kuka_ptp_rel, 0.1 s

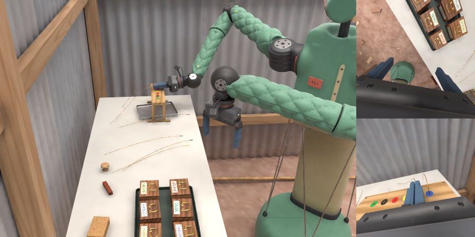R joints 70 125 -109 132 -30 -57 125, 364 -819 932, 70 -70 -14, -71 -71 0, 1. L joints 94 15 -80 88 -87 101 -107, 783 -115 1092, 0 0 -100, 0 -100 0, 110. Torso joints 616. Camera 1665 442 1740, -67 -56 -49, -65 76 0

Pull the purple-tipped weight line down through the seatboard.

R: GRIP(12.0)
